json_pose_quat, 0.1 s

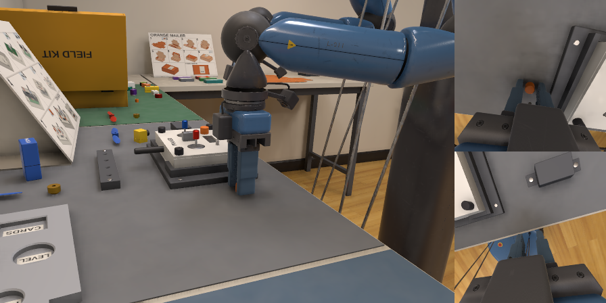R 293 -217 58, 25 0 -97, 0 -100 0, 25. L 374 120 16, 0 0 -100, 9 -100 0, 28. Base. Camera 543 634 238, -26 -92 -30, -96 26 3
{"right": {"position": [0.293, -0.217, 0.058], "rotation": [0.002, -0.992, -0.002, -0.126], "gripper": 0.025}, "left": {"position": [0.374, 0.120, 0.016], "rotation": [0.002, -0.999, -0.046, 0.000], "gripper": 0.028}, "base": [0.000, 0.000, 0.000]}

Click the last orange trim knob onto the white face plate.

{"left": {"position": [0.375, 0.120, 0.016], "gripper": 0.000}}
